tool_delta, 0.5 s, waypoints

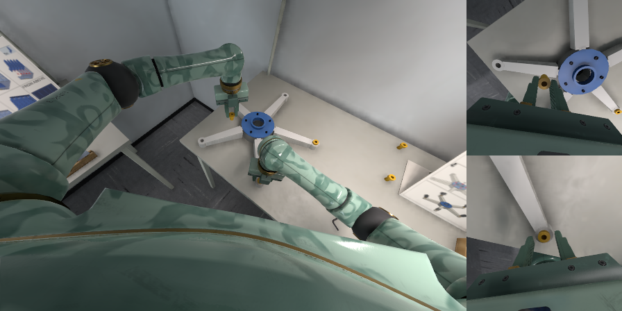R 106 564 193, -1 100 0, 98 1 -20, 42. L -6 470 433, 1 100 0, 99 -1 17, 23. Base. Camera 616, 0 89 46, 100 0 0

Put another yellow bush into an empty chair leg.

R500499484500500500500 L436377564500500463477 B500500500
